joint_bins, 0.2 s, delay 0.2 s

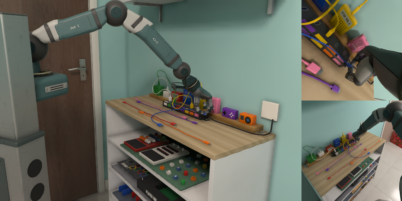R joints 55 62 74 5 -23, 463 -584 30, -15 -19 -97, 79 -61 0, 2, tips 18 34 106, 18 57 108, 7 44 65. Torso joints 712. Base. Camera -671 -816 376, 89 39 -24, 41 -91 1

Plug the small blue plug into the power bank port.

128 128 128 128 128 1 128 128 128 128 128 128 128 128 128 128 128 128 128
